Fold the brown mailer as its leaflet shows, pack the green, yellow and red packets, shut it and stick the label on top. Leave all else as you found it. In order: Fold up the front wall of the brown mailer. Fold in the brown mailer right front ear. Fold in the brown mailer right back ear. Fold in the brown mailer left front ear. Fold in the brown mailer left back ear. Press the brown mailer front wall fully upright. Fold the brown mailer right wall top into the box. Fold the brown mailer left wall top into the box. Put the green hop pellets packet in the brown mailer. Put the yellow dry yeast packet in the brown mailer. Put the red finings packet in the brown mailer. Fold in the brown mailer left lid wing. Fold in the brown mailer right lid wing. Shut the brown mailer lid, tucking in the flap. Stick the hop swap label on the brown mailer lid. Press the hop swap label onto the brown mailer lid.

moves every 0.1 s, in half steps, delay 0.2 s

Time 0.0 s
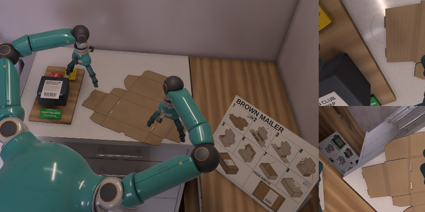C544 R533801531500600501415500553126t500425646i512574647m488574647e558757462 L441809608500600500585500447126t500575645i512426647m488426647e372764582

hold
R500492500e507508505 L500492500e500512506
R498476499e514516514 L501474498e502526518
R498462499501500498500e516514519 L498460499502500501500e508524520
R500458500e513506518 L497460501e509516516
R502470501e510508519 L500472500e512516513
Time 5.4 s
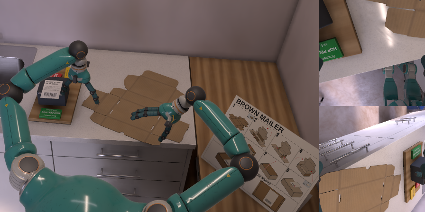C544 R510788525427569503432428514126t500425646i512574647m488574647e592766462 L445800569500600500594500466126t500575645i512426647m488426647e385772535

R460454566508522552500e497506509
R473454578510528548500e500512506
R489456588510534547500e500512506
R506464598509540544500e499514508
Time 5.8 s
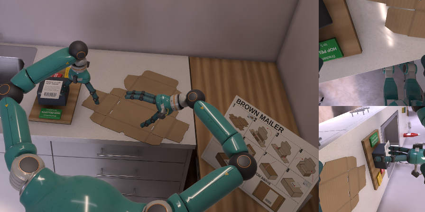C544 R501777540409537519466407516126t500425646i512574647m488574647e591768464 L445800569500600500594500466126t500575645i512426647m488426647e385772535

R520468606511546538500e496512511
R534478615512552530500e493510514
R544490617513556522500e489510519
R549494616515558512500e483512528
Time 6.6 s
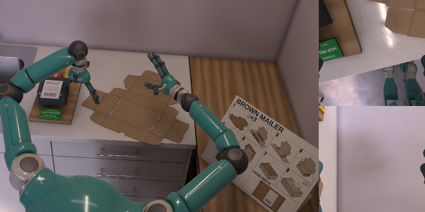C544 R515771588441500580503400502126t500425646i512574647m488574647e585773475 L445800569500600500594500466126t500575645i512426647m488426647e385772535

R501522554504528465500e467510537 Le499502502
R492522544501522462500e465514538
R487530536498518461500e463510535
R483538530494514457500e461508535
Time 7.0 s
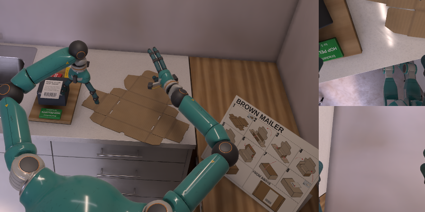C544 R516777601462510592475403501126t500425646i512574647m488574647e578774482 L445800569500600500594500466126t500575645i512426647m488426647e385773535

R478532524491508456500e460506532
R477540517486504456500e461508530
R479544511484500458500e462504527
R483546506481498459500e464500523
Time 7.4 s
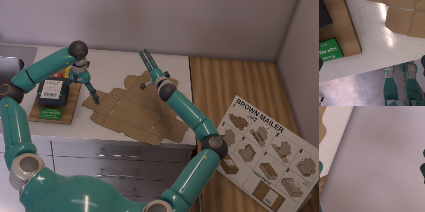C544 R512784606472526593449414509126t500425646i512574647m488574647e570776489 L445800569500600500594500466126t500575645i512426647m488426647e385773535

R489544502479496460500e464500521
R494546498474494461500e466500517
R504546495472494462500e463496518
R515540488468494465500e467490513
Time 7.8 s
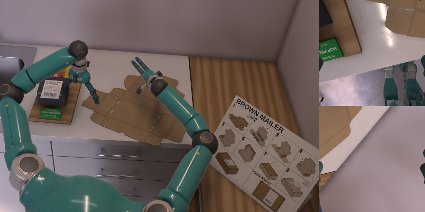C544 R510795606481548586426436519126t500425646i512574647m488574647e562776494 L445800569500600500594500466126t500575645i512426647m488426647e385773535

R528532483465494468500
R543528477461496473500
R555514473462498477500
R561506469463500484500e480478503
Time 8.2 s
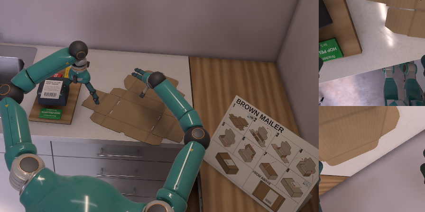C544 R516804602492572569412462529126t500425646i512574647m488574647e555773496 L445800569500600500594500466126t500575645i512426647m488426647e386773535

R559494467467500490500
R553488466470502493500e485474499
R544484467474502497500e484474498 Le499498497
R537478469477500500500e484478496
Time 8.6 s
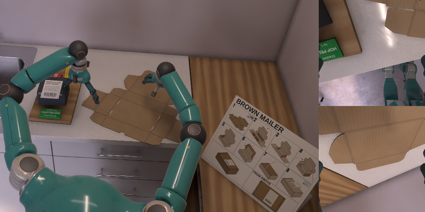C544 R529804595499587549409479537126t500425646i512574647m488574647e552768496 L445800569500600500594500466126t500575645i512426647m488426647e385773535

R533482469480500501500e491484497
R526478471484500503500e493482495
R522484474486500503500e495490496
R516478480490498503500e492484499
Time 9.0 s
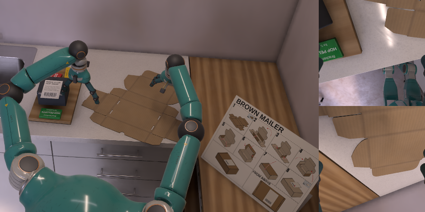C544 R536800588498594535410484539126t500425646i512574647m488574647e550764496 L445801569499600500594500466126t500575645i512426647m488426647e385773535

R511488483490498503500
R507490488
R505496493496500500500
R504496495
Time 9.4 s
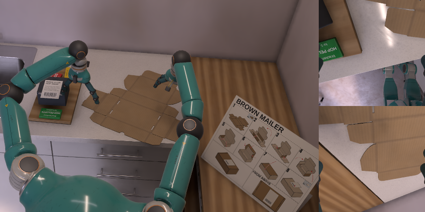C544 R538796584496596529409484539126t500425646i512574647m488574647e549762495 L445800569500600500594500466126t500575645i512426647m488426647e385773535

hold
hold
hold
R500516504 L522502532504500495500t500492500i500508500m500508500e518482503
R500530506 L545502564507500492500t500488500i500512500m500512500e538470506
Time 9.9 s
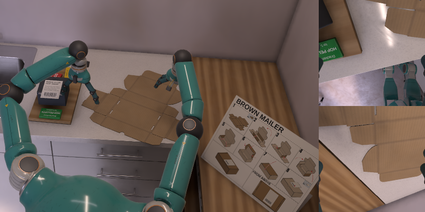C544 R539796583496596528409485539126t500425646i512574647m488574647e548762495 L445800569500600500594500466126t500575645i512426647m488426647e385773535

R502538507 L555502576510502491500t500489500i500511500m500511500e552478511
R504536506 L557502577512502490500t500491500i500505500m500505500
R502534505 L554504578512500490500t500495502i500505501m500505501
R501534503 L552502577511500489500t500503500i500502500m500502500
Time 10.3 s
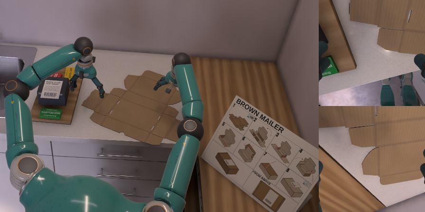C544 R539803584496596528409485540126t500425646i512574647m488574647e550765496 L456801584506600506593496465107t500562646i512438647m488438647e396769538

R499536502 L555504576511502489500t500501499i500503499m500503499
R501534503 L556504574512502490500t500499498
R502534501 L553510575512502490500t500496500i500502500m500502500
R502534501 L550522572513500488500t500481501i500514501m500514501
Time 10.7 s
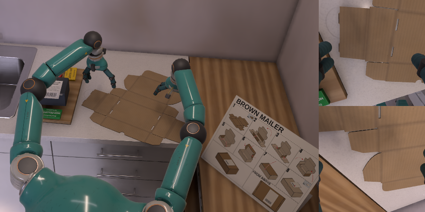C544 R539810585496596528409485540126t500425646i512574647m488574647e553769496 L466802599513598512593492464103t500562646i512442647m488442647e413769540

R501534503 L542544558515500488500t500499500i500499500m500499500
R499530502 L528566545515500488500i500497499m500497499
R497528501 L514578526512502490500i500493499m500493499
R500524500 L505574510510502491500
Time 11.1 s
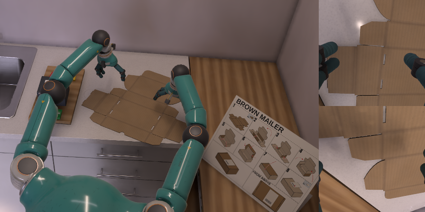C544 R540817585496596528409485540126t500425646i512574647m488574647e555773496 L477808613522595520592487462089t500553646i512447647m488447647e423774541

R500514500 L501544503
L500514500
L501500498501500498500
hold
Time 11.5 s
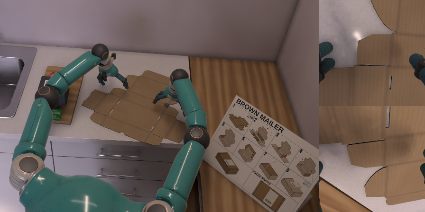C544 R539821586496596528409485539126t500425646i512574647m488574647e556774496 L478821615527593525591485461100t500559646i512442646m488442646e417781542

L500500500
hold
hold
R500508500 L500508500
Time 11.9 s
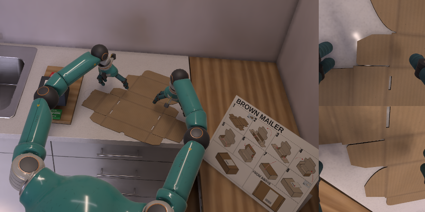C544 R540821585496596528409485540126t500425646i512574647m488574647e556774496 L478821615527593525591484461100t500559646i512442646m488442646e416781542

R498522499 L500522500
R498532499 L500532500
R498532499 L503532499
R498524499 L503524499
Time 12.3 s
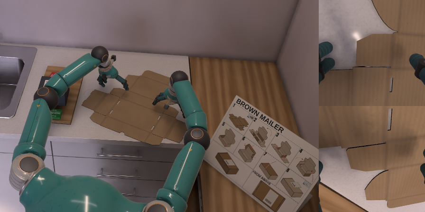C544 R539825585496596528409485540126t500425646i512574647m488574647e557776496 L478825615527593525591484461100t500559646i512442646m488442646e415783543

R498516499 L502514501
R498514499499500502500 L500514500
Lm500500501
hold
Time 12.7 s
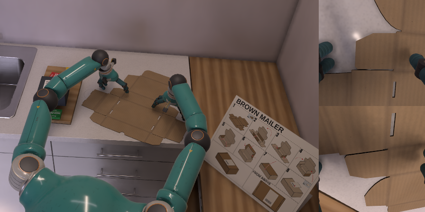C544 R539827585497596529409485539126t500424645i512574647m488574647e557777496 L478827615527593526590485460100t500559646i512442646m488442646e415784543

Rt500502501
hold
R502510501
Rt500503501
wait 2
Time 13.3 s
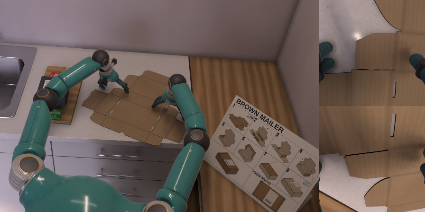C544 R539828585497596528409486539126t500424645i512574647m488574647e557778496 L478827615526593526591486460100t500559646i512442646m488442646e415784543

R496510488500494504500 L490512475499492497500m500501501
R491510478500488504500 L481512448499486497500
R489510472500486506500 L476510433497484497500
R487508472500486506500 L476510433495482496500
R487508472500486506500t500504502 L478510434496482499500
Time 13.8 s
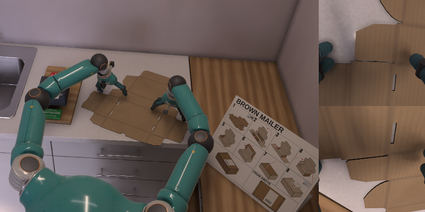C544 R537828582495596528406486531126t500423645i512574647m488574647e562777494 L475827606524592529593486467100t500559646i512442646m488442647e403784542

R489508472500486504500t500505502 L478512434496484499500
R487508472499486504500 L478510434497484497500
R487508472498486506500 L476510433495482496500
R487506472498486506500 L476510433496482499500
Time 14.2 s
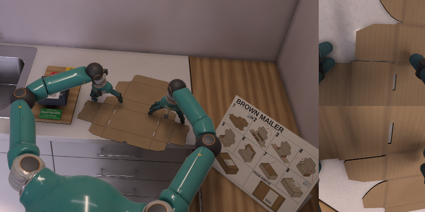C544 R535828576492596528403486520126t500424645i512574647m488574647e568777491 L470827592521592532596485478100t500559646i512442646m488442647e392782539

R487506472499486504500t500506503 L478510434496482499500
R487506472499486504500 L478510434496482499500
R487506472499486504500e521500484 L478510434497484497500m500499500
R487506472498486506500e521500482 L480510439497484497500
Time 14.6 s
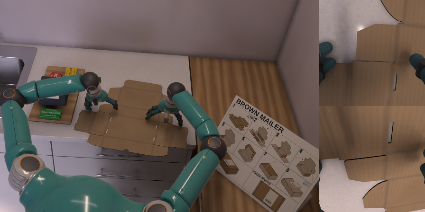C544 R532827570489596526401486509126t500425646i512574647m488574647e572777488 L465827578517592534598485490099t500559646i512442646m488443647e384781536

R488506474498486506500e518500485 L483510449496486499500m500498500
R493506485499492504500 L488510470496492499500m500497500
Rt500504501 Lm500496500
Rt500504501
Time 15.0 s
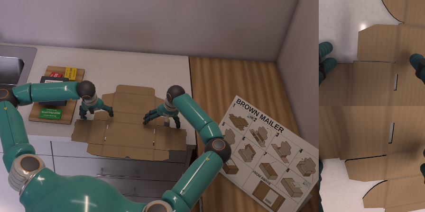C544 R530827565486596525401486500126t500425646i512574647m488574647e575776485 L462827568514593535599485498099t500559646i512442646m488444647e380779534

Lm500495500
L499510497
L500510494m500494500
Rt500504501 L499510491
L498510489m500494499
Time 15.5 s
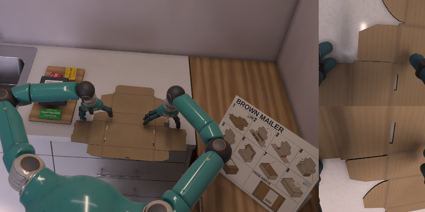C544 R530827565486596525401486500126t500425646i512574647m488574647e575776485 L462827568514593535599485499099t500559646i512442646m488444647e379779534

L498510489
hold
hold
hold
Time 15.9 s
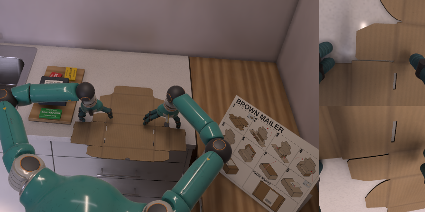C544 R530827565486596525401486500126t500425645i512574647m488574647e575776485 L462827566514593535599485499100t500559646i512442646m488441647e379779534

R490476486499510504500 L501488503
R482452468497522503500 L507468505496498499500
R479462443497536503500t500499500 L522460510491500501500m500501500
R476498421497546503500t500497499 L536470513486500503500m500503500e552482520
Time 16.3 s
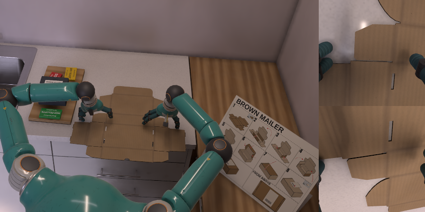C544 R528822562487596525401485508126t500428646i512574647m488574647e576773484 L462824567514593533599485499102t500559646i512442646m488438646e380778534

R478514415495552502500t500497499 L548484516481502506500e562492523
R477516413495552502500e519476471 L552494515478502507500m500502500e573498523
R477514413495552502500 L552502515476502506500
R475512412495552502500t500499500 L552500515476502506500
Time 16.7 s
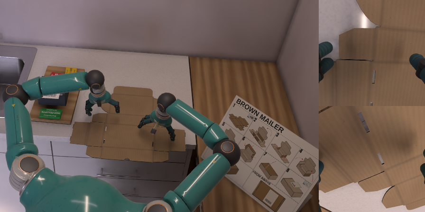C544 R524824544495596526411484543126t500426646i512574647m488574647e581768477 L471820569511597520599489500101t500559646i512442646m488441646e393777539

R475516412493552502500 L550504514476502506500
R476516414495552502500 L550504514476502506500
R476514414495552502500 L546510515478502509500
R476514414493552502500e490482503 L540518513478502509500
